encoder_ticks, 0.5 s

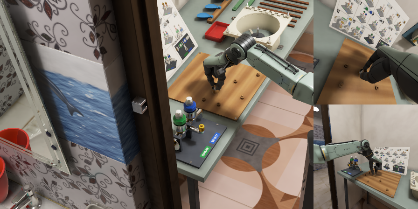R joints -53 2 99 -4 -64 6, 390 417 37, 0 0 -100, 69 73 0, 2, tips 20 41 149, 21 72 151, 8 52 90, -14 48 79. Torso joints 789. Camera -1084 283 1347, 71 18 -68, 15 -98 -10
1450,2073,3169,2004,1321,2120,2,20,41,149,21,72,151,8,52,90,-14,48,79,789

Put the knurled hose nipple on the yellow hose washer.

1450,2073,3186,2004,1304,2120,0,21,52,146,23,62,147,8,52,83,-14,49,75,789
